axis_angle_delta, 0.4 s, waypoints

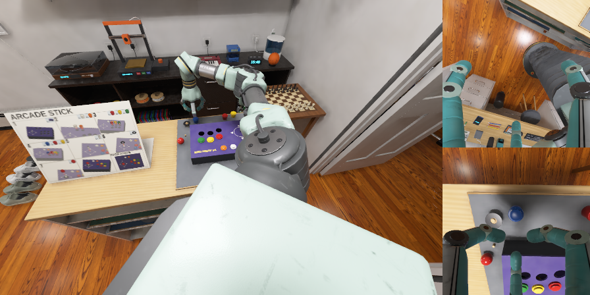R 479 -564 100, 0 1 -100, -99 -14 0, 36, tips 0 -26 133, 23 13 133, -23 13 133. L 403 206 473, 0 0 -100, 0 -100 0, 142, tips 0 82 147, 71 -41 147, -71 -41 147. Base. Head -62 52. Camera 60 -69 604, 28 -55 -79, -89 -46 0

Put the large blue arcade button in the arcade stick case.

right position: 1.3 -1.6 -2.0; rotation: -0.90 -0.44 0.06 1.0; gripper: 3.6; thumb: 0.0 0.0 0.0; index: 0.0 0.0 0.0; middle: 0.0 0.0 0.0
left position: 0.0 0.0 0.0; rotation: -0.88 -0.44 -0.17 0.1
base: 0.0 0.0 0.0
head: 0.1 0.0
